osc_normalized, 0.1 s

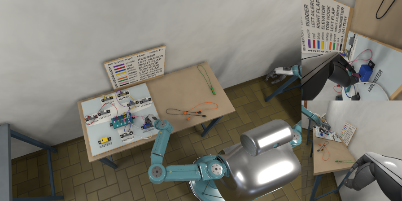R 464 -394 242, -3 31 -95, 76 63 18, 14, tips 15 26 124, 16 67 125, 6 43 74. L 521 478 66, 5 57 -82, -100 4 -4, 4, tips 15 -32 125, 16 -58 126, 6 -45 63. Base. Camera 98 573 1356, 41 -13 -90, -34 -94 -2

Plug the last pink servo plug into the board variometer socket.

[0.000, 0.000, 0.000, 0.000, 0.000, 0.000, 0.70, 0.000, 0.000, 0.000, 0.000, 0.000, 0.000, 0.000, 0.000, 0.000, -0.001, -0.001, -0.007, -0.013, -0.003, 0.056, 1.00, 0.000, -0.012, 0.000, 0.002, 0.007, 0.000, 0.000, 0.000, 0.000, 0.000, 0.000, 0.000]
